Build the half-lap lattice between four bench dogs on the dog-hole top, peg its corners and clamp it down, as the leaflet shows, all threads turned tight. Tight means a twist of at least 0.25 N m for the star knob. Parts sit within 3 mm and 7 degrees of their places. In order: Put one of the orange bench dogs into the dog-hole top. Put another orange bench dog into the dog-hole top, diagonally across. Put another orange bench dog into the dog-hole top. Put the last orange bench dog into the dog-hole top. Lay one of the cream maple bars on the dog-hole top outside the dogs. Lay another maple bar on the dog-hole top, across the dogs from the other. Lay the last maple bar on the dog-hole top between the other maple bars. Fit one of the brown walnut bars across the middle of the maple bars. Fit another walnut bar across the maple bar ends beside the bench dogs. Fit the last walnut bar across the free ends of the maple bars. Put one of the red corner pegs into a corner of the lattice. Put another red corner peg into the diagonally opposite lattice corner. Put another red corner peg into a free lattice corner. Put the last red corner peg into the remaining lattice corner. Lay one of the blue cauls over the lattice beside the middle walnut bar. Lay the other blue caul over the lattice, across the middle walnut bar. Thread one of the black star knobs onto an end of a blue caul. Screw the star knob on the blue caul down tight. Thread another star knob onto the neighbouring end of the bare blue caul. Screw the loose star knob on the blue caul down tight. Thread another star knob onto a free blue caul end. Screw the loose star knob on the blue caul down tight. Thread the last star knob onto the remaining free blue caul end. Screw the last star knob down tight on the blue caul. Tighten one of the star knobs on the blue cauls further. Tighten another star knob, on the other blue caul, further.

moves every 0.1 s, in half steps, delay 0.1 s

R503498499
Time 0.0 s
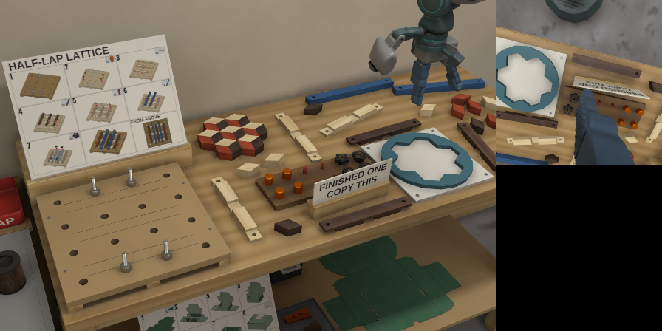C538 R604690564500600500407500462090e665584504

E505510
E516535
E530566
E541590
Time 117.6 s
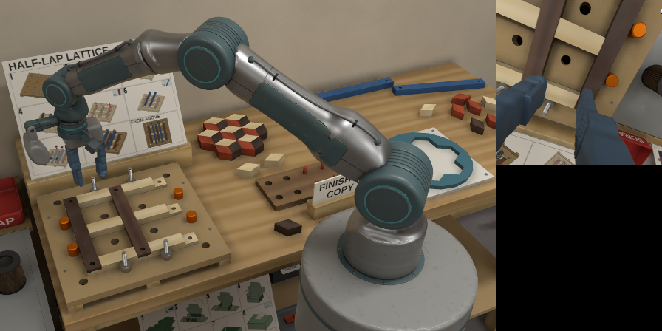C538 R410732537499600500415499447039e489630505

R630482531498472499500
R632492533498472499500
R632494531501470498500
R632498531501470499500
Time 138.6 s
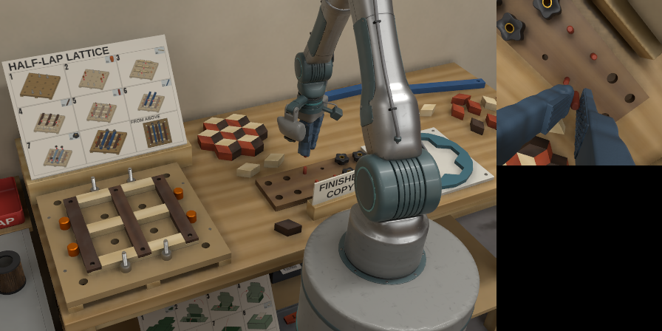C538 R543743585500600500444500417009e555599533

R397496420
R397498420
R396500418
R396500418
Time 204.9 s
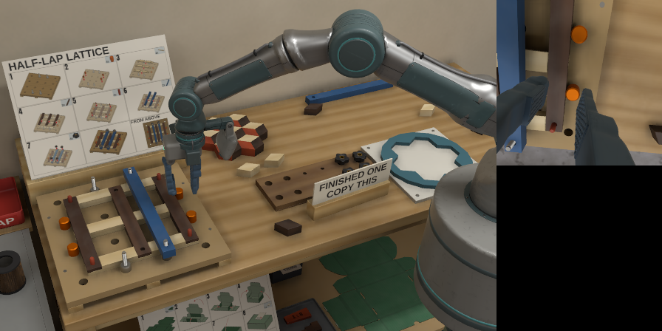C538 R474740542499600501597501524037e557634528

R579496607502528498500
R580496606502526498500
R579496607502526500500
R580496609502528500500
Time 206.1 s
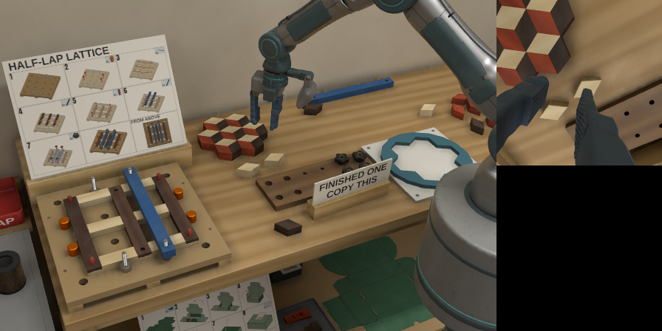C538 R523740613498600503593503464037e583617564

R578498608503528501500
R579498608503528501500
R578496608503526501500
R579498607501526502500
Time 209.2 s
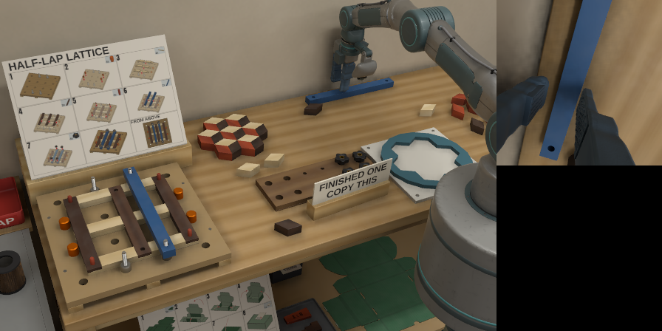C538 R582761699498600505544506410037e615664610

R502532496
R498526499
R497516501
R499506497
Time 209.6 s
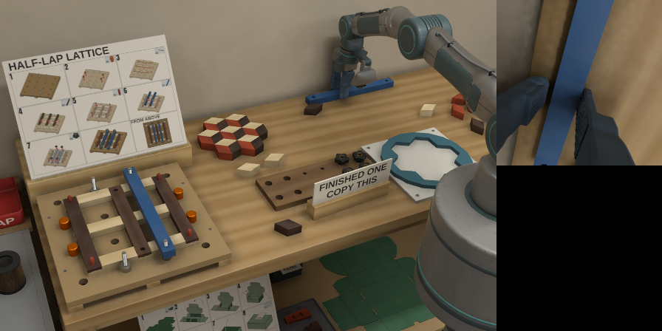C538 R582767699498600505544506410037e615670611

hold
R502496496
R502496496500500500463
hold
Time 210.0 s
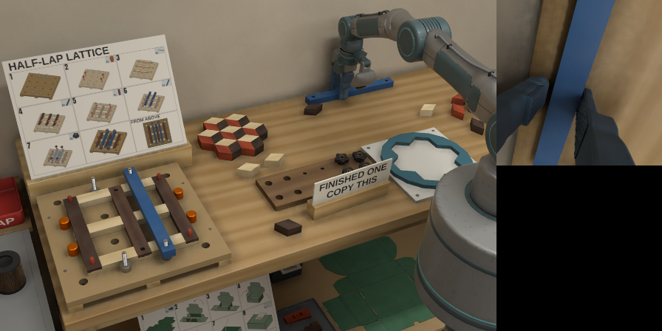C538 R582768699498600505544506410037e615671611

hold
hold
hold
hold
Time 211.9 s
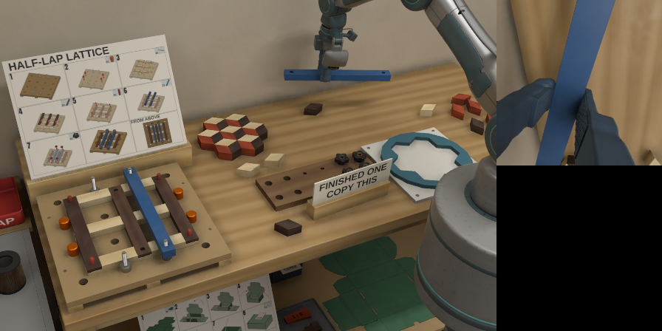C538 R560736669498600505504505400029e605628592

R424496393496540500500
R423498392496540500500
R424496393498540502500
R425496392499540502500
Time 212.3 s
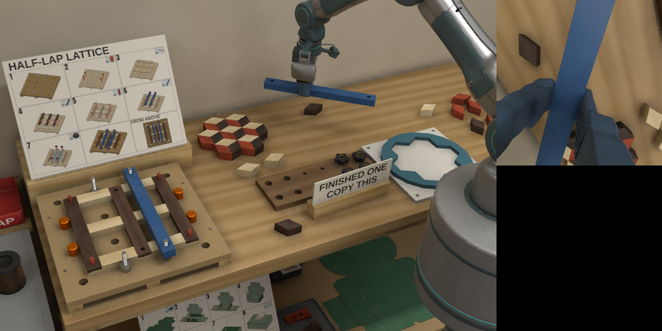C538 R543736646499600503473503404029e596621581

R423496394496542501500
R424496394496542500500
R426496395496540502500
R427496393498540501500
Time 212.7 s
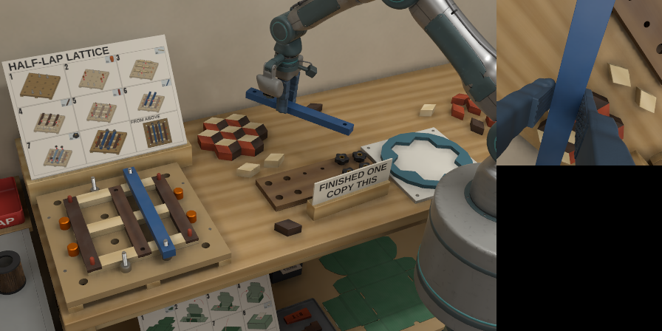C538 R527736623500600502445501417029e587618570

R428496394497540500500
R426496394497540500500
R427496397499540501500
R438496408499536502500
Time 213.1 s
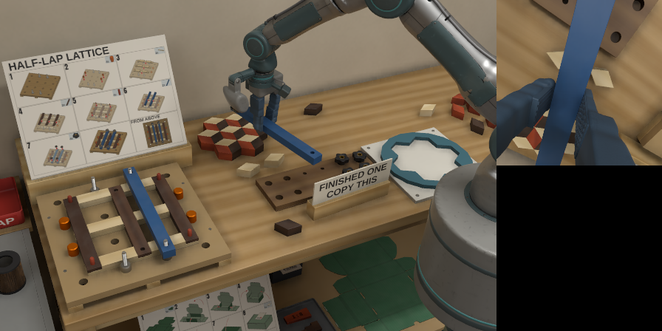C538 R510736600500600501422501437029e578618558

R450496424497528501500
R465496446497520501500
R476498464497514501500
R490496484
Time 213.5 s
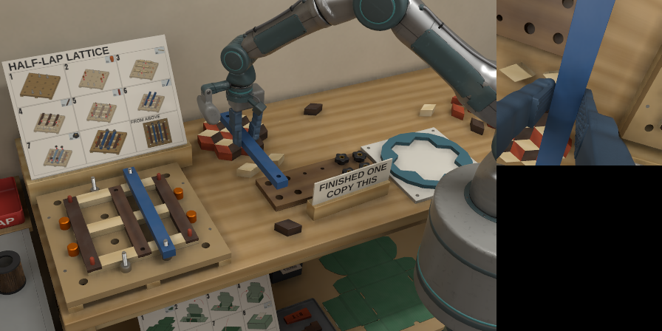C538 R499736584500600500411501454029e572621550

hold
hold
hold
R503496497
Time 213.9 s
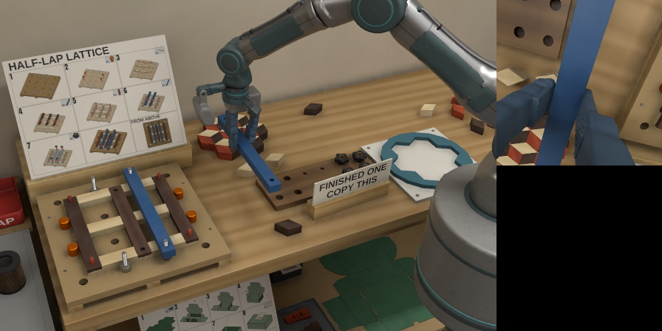C538 R497736581500600499409500458029e571621549

hold
B500502500
B499509500
B498519500
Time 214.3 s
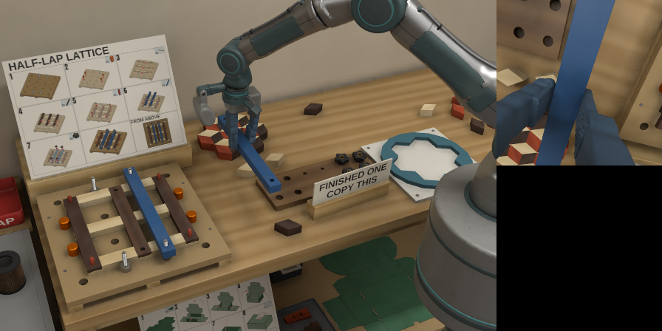C538 R497736581500600500409500458029e571621549

B497529500
B497539500
R501496498 B496547500
B495553500
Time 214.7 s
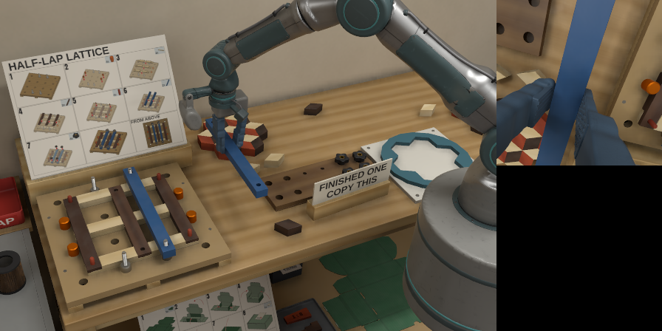C538 R487736575500600499409500458029e561621543

B494559500
B494564500
B494566501
B494567501
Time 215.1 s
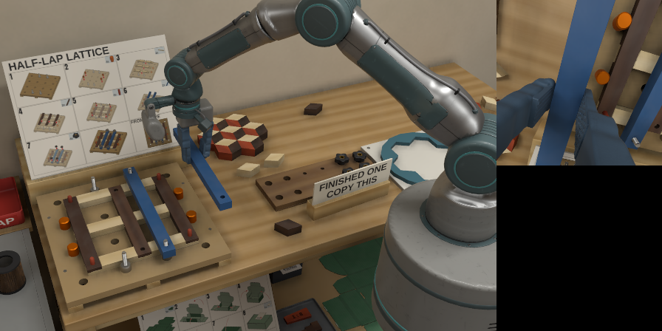C538 R465736562500600500409500458029e539621531

B494566500
B494564500
B494561500
B495556500
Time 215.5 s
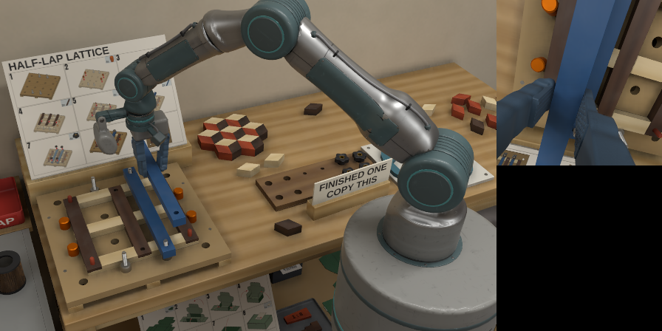C538 R440736548500600500409500458029e515621516

B496549500
B496541500
B497532500
B498522500
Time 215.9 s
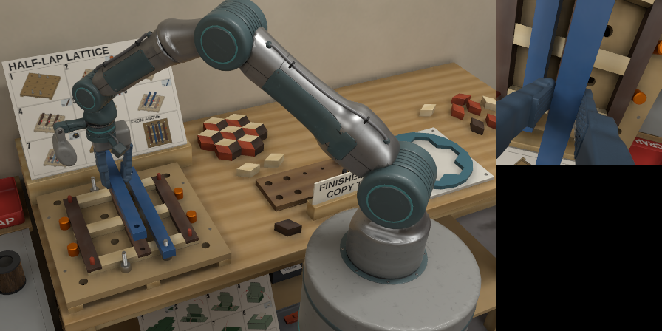C538 R423736538500600500409500458029e496621506

B499512500
hold
hold
hold
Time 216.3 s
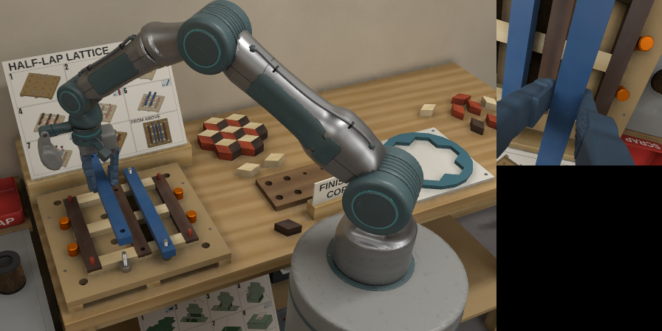C538 R416736534500600500409500458029e491621502

hold
hold
hold
hold
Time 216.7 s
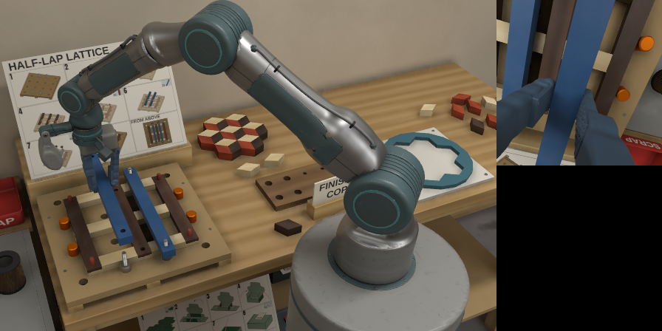C538 R416736534500600499409500458029e490621502

R500512496
R500528491500498500500
R498534490
R499526493499498502500
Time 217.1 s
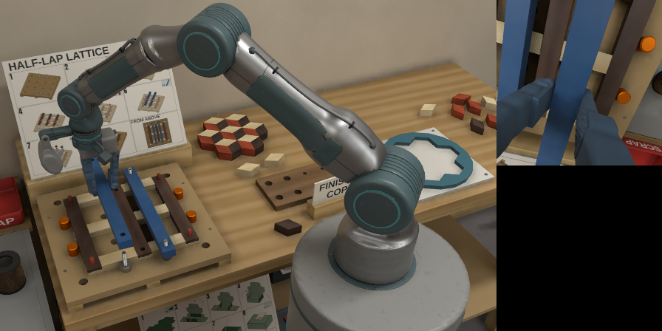C538 R416740533500600500409500458029e489623502

R500512496
hold
hold
hold
hold
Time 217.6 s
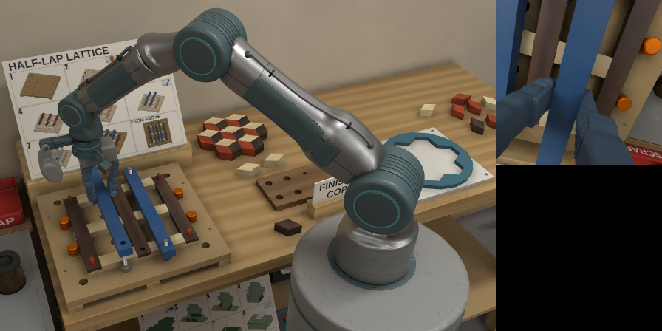C538 R415744532500600499410499457029e488625503

R506496501
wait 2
R504496500
hold
R503496499
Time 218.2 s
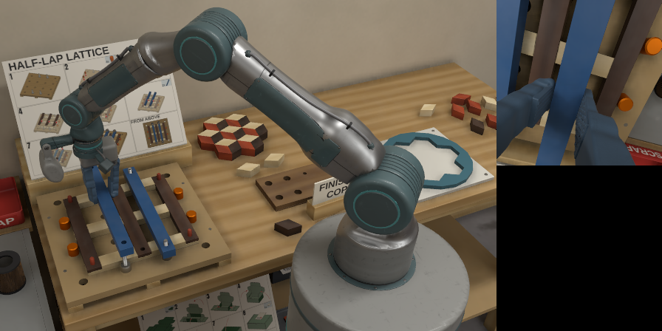C538 R415744533500600499410499457029e488625503

R503498499
R502502501500502500500
R502504501
R503504499
R503502499
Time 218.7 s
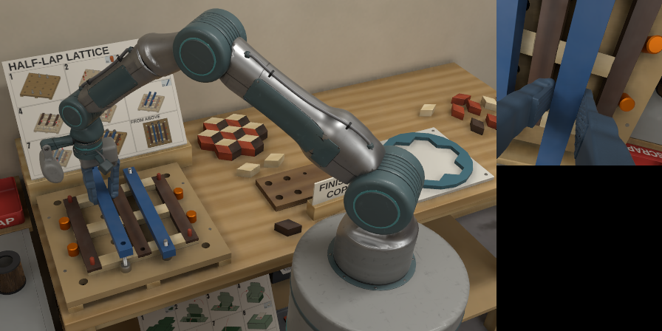C538 R415745533500600499409499458029e488626503

R503502499
R503504499
R504504500
R504504500500500500500
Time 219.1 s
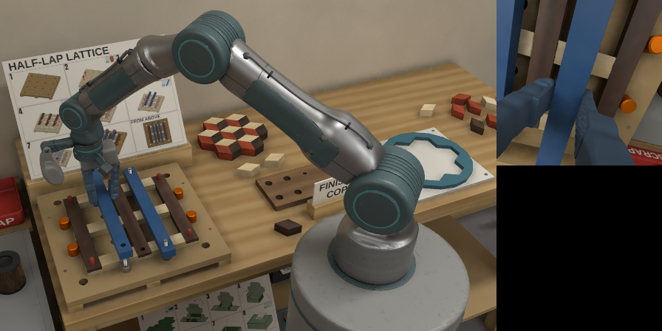C538 R415746533500600499409499458029e487627503

hold
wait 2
R504498500
R504502500
R504506500501500498500
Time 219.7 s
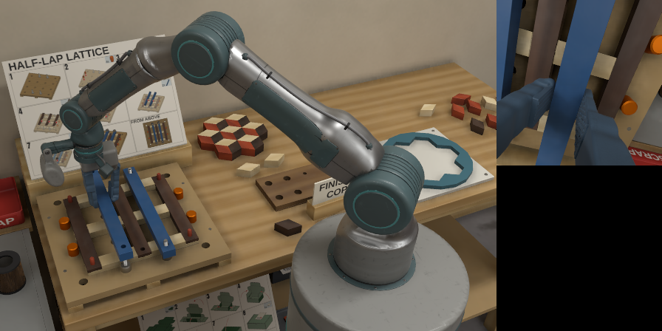C538 R415747533500600499409499458029e487627504

R504508500
R504508500
R504508500
R504508500
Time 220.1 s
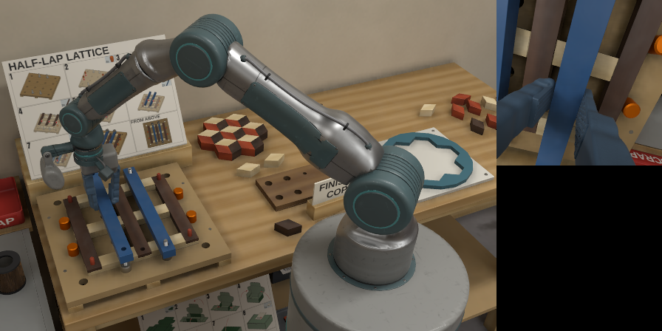C538 R415749533500600499409500458029e486628504

R504506500
R504506500
R504506500
R504508500
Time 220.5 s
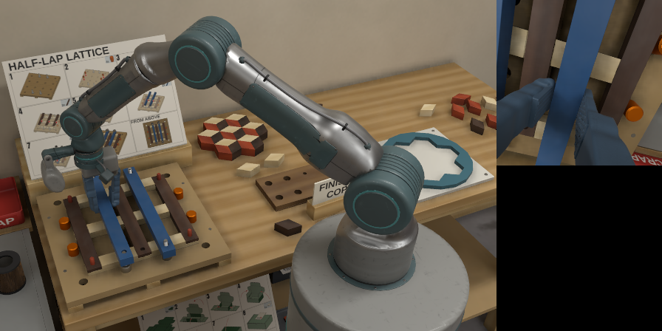C538 R415751533500600499409500458029e486630504

R504508500
R504508500
R504508500
R504506500
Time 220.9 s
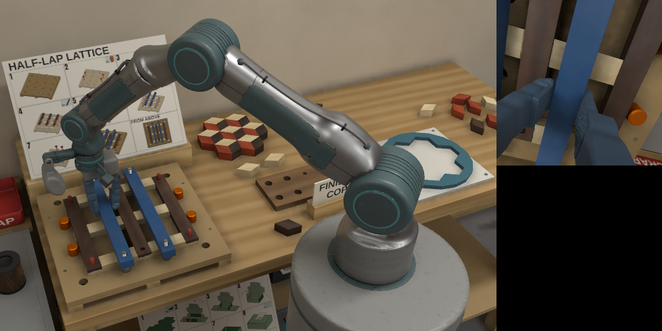C538 R415754533500600499409500458029e485631504

hold
hold
R505498498500500500510
R505498498500500500508
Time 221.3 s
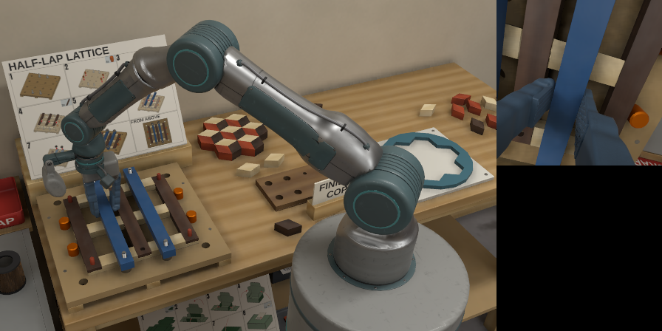C538 R415755533500600499409500458029e485632504

hold
R504498500
R503498499
R501498498
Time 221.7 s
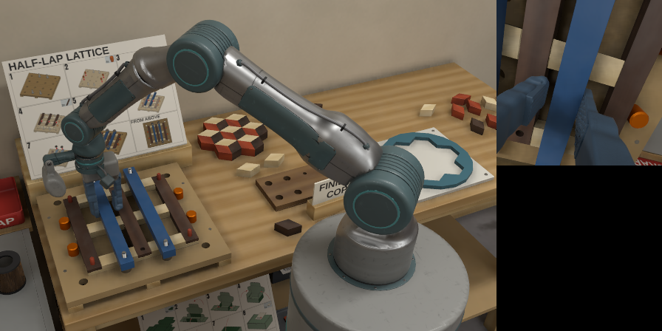C538 R415755533500600499409500458037e485631504

hold
hold
hold
R501484498
R503470499
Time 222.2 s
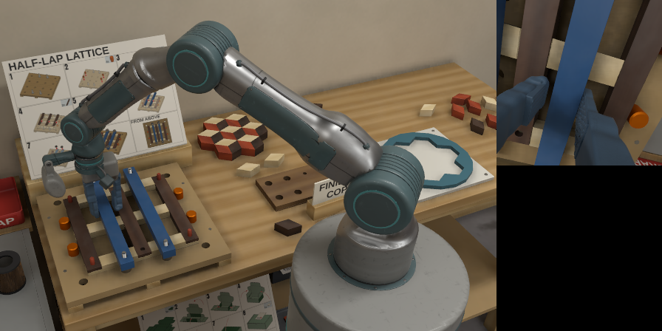C538 R415755533500600499409500458037e484632504

R507454499
R518444504500496500500
R549444518500484500500
R584456532500472500511
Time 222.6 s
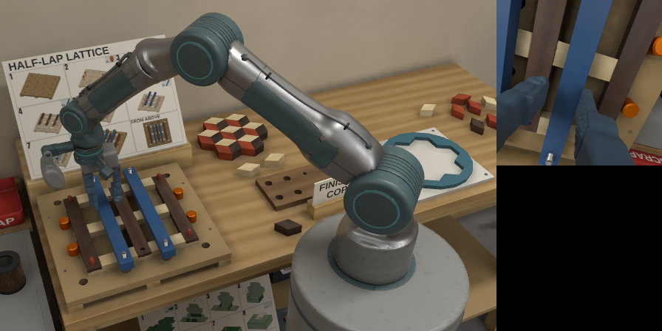C538 R416747533500600499410500456037e487626503

R609472542500464500500
R617484546500460500500
R621494548500458500500
R622496548501458498500
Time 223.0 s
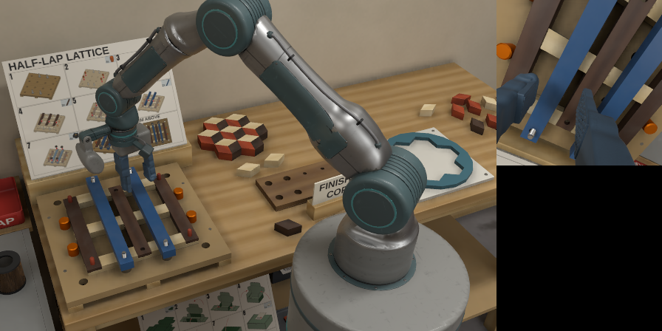C538 R434741540500600499421499439048e500613507

R625496548500458497500
R623498547500458497500
R624498548502458499500
R624498548502458499500
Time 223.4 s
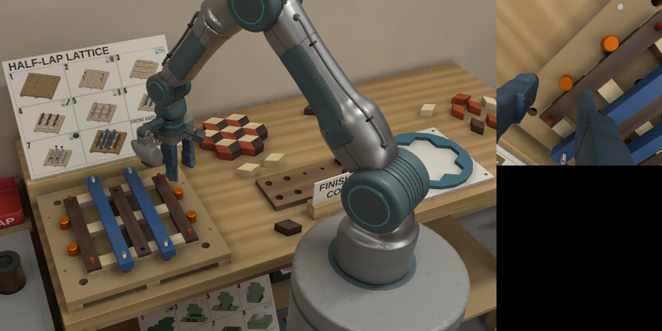C538 R463740552499600499447499415048e513605513

R624496549499458498500
R622498549499458498500
R623498548501458497500
R623498549501458498500
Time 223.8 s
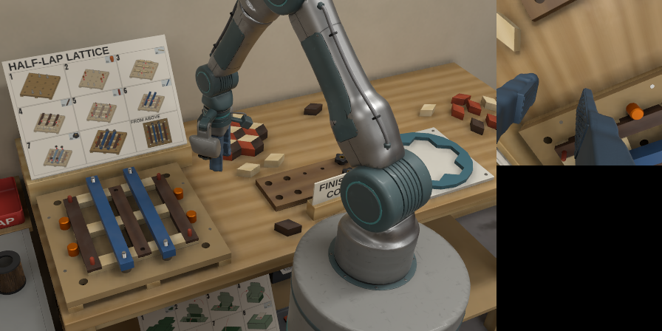C538 R489740563499600499477499403048e526600519

R623498549502458498500
R624498549502460498500
R624498548500460498500
R623498549500458498500
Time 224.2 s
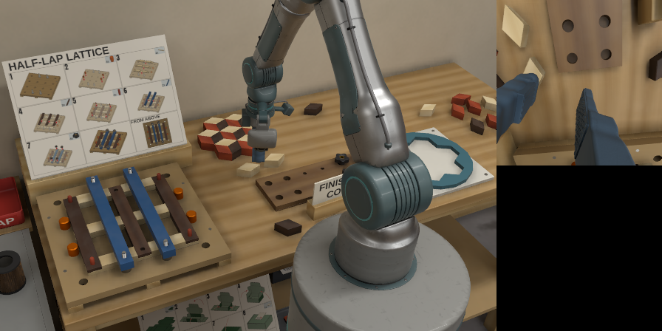C538 R515740573499600499507499400048e540598525

R622498551502458498500
R621498551502458499500
R623498550501458498500
R623498548501458498500
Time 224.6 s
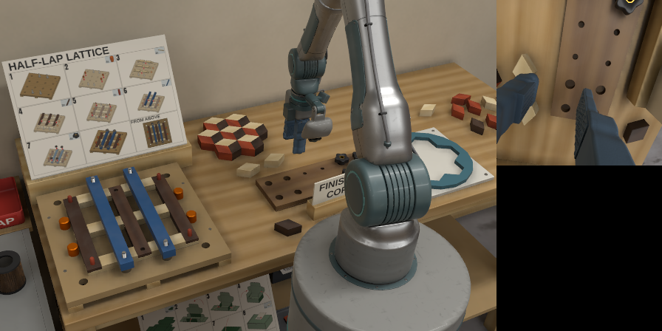C538 R538740583499600499534500406048e554598531

R621500548501458498500
R622504549502458497500
R620514550502460497500
R614524548501462498500
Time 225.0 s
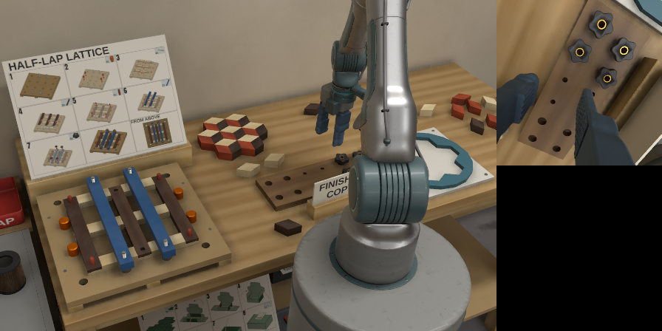C538 R567741595499600499565500424048e568602536

R595538538501468499500
R569548527500476497500
R538544516500486497500
R515532507
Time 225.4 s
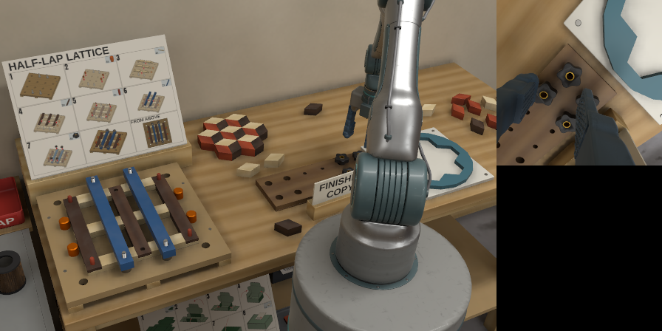C538 R586747603499600499580501440048e579610544

R503516501503498498500
hold
hold
hold
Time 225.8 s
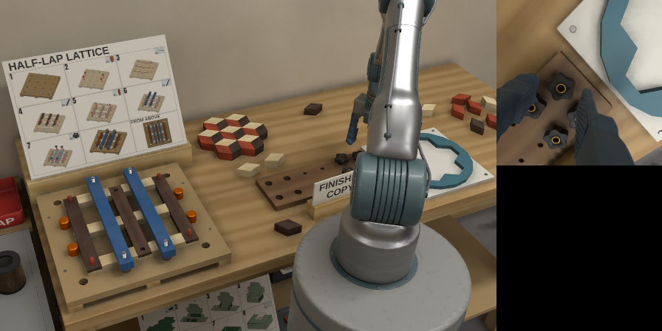C538 R589753604500600500583500444048e581614547

hold
hold
R498498497
R495498496
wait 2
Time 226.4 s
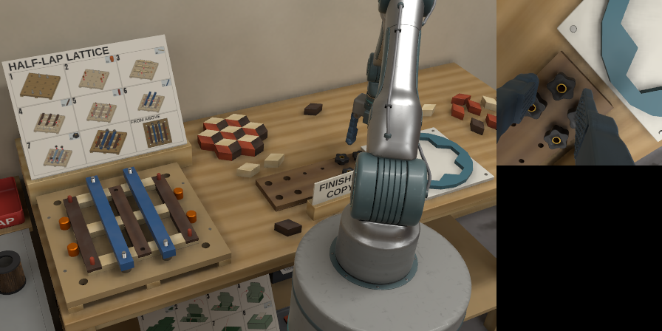C538 R589754604500600500583500444048e580614547

hold
R498510497
R496526498
R496534498
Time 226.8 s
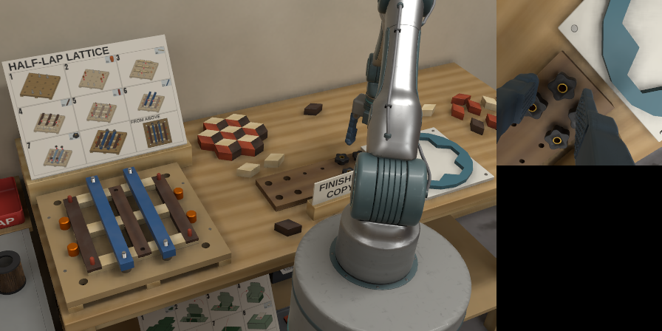C538 R589754604500600500583500444048e580614547

R498532497
R496524498
R494514502
R496504501
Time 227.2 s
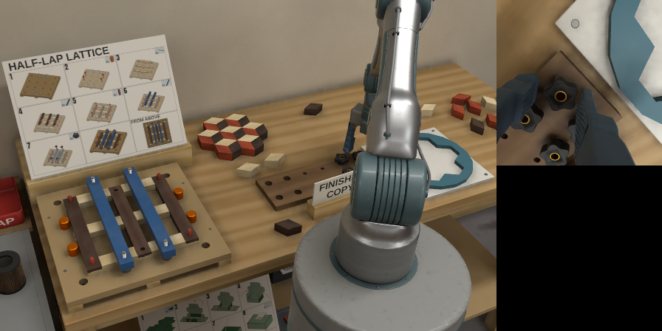C538 R588762604500600500583500444048e580619551

hold
hold
R499496498500500500460
R499498498500500500460
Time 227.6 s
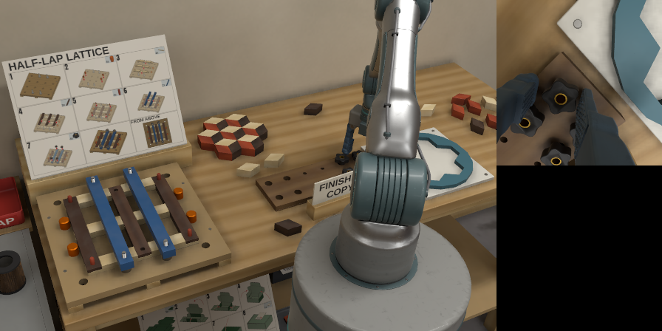C538 R588763605500600500583500444048e580620551

R499498498500500500460
R501498497500500500460
R499496496500500500490
R498496497500500500490
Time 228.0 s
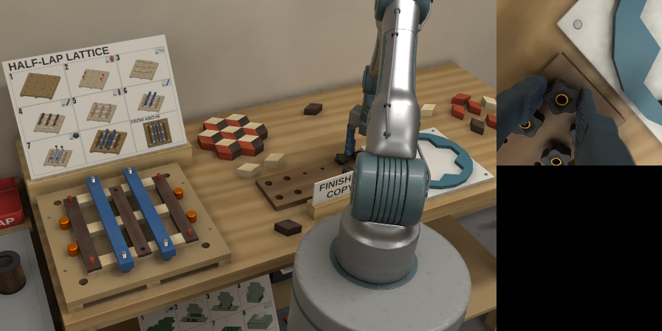C538 R588763605500600500583500444039e580620551

R499496498500500500490
hold
hold
hold
hold
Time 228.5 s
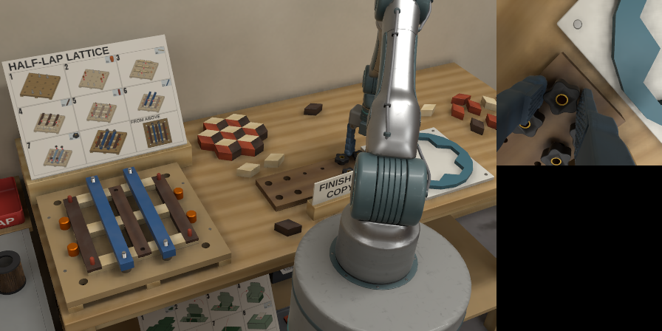C538 R588763605500600500583500444039e580620551

hold
R498484497
R498470497
R497448495
R489428491500498500500
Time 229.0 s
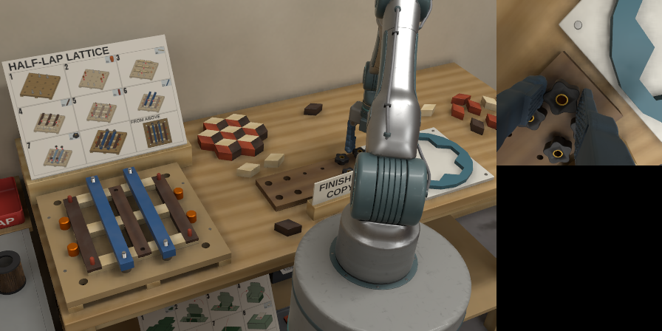C538 R588759605500600500583500444039e580618550

R468410474500490500500
R447406456500484500500
R423422438500476500500
R409448428498472501500
